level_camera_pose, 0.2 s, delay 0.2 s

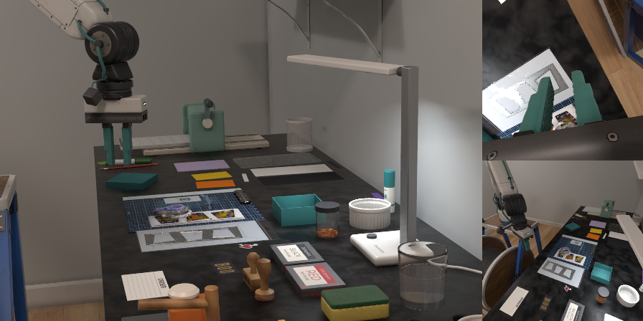R -248 325 1524, -1 100 -1, -99 -1 13, 21. Camera 519, -1 22 98, 100 3 0
R438581631499600499401499513021

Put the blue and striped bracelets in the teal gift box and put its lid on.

R446594653500600500407500537021
